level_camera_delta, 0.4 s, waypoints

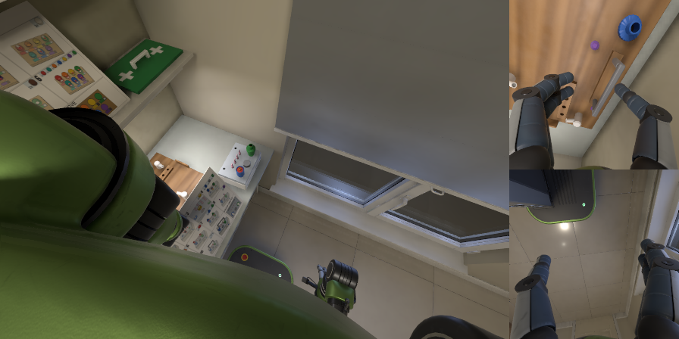R 251 921 -48, 5 99 10, 42 -11 90, 126, tips 0 -75 146, 12 74 147, -12 74 147. L -621 845 334, 1 100 1, -98 1 18, 59, tips 0 39 145, 12 -37 146, -12 -38 146. Base. Head 25 62. Camera 991, 0 88 47, 100 0 0

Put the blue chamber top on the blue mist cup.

R500500500500500500500i500500500m500500500 L421535434499491501501t500500500i500500500m500500500 E500500
